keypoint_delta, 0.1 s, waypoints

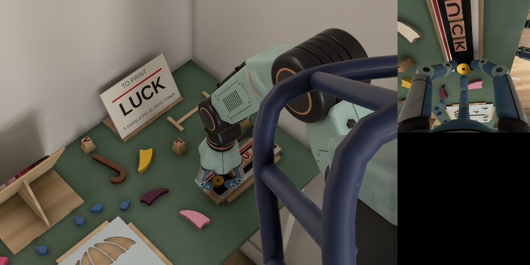R 52 1100 681, 0 100 1, 12 1 -99, 31, tips 0 -23 146, 21 12 147, -20 12 146. Camera 1152, 1 80 59, 100 -1 0

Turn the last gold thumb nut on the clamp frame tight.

R500502500488500492511500508t500500500i500500500m500500500
